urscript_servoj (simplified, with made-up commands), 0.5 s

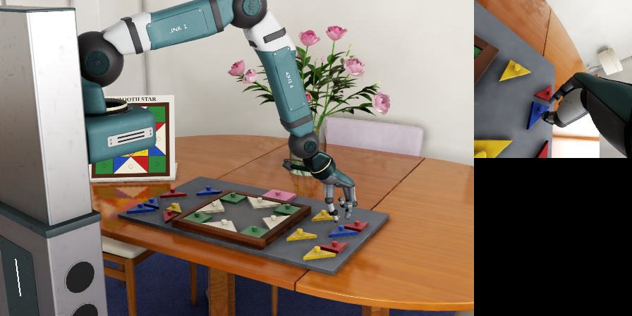R joints 29 66 95 -19 -18, 578 -281 762, -6 -18 -98, 97 -26 -1, 10, tips 15 29 124, 15 65 125, 6 43 74. Torso joints 703. Base. Camera -628 -1034 1338, 70 65 -29, 68 -73 -1
servoj([0.5043, 1.1583, 1.6551, -0.3332, -0.3100])
rq_move(228)
set_thumb([0.015, 0.029, 0.124])
set_index([0.015, 0.065, 0.125])
set_middle([0.006, 0.043, 0.074])
set_torso([0.703])
set_base([0.000, 0.000, 0.0000])

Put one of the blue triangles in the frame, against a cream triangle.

servoj([0.5017, 1.2176, 1.6151, -0.3544, -0.3078])
rq_move(231)
set_thumb([0.015, 0.031, 0.124])
set_index([0.015, 0.063, 0.125])
set_middle([0.006, 0.043, 0.073])
set_base([0.000, 0.000, 0.0004])
